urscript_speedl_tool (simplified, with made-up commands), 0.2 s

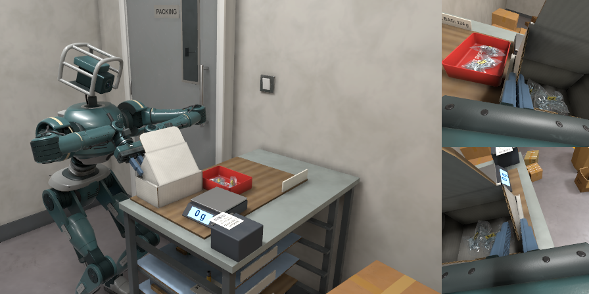R -279 542 1294, 60 57 -55, -68 1 -73, 19. L -152 548 1434, 69 34 -64, -67 -2 -74, 2. Base. Camera 664, 0 32 95, 100 -2 0

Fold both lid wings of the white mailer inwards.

right: speedl(in_tool([0.000, 0.003, 0.002, 0.00, 0.00, 0.00]), a=5)
right: rq_move(204)
left: speedl(in_tool([0.000, 0.000, 0.000, 0.00, 0.00, 0.00]), a=5)
left: rq_move(254)
set_base([0.000, 0.000, 0.00])
